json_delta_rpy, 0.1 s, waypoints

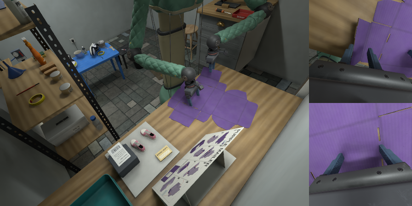R 646 -250 17, 23 13 -97, 49 -87 0, 100. L 501 -3 74, 16 -1 -99, 48 -87 9, 39. Base. Camera 1234 -706 860, -63 18 -76, 41 90 -13

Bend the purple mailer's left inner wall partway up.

{"right": {"position": {"x": -0.5, "y": 1.8, "z": -12.0}, "rotation": {"roll": 0.3, "pitch": 0.3, "yaw": 0.0}}, "left": {"position": {"x": 14.6, "y": -26.7, "z": -29.9}, "rotation": {"roll": -0.7, "pitch": -0.6, "yaw": 0.1}, "grip": 0.33}, "base": {"forward": 0.0, "left": 0.4, "turn_left": 0.0}}
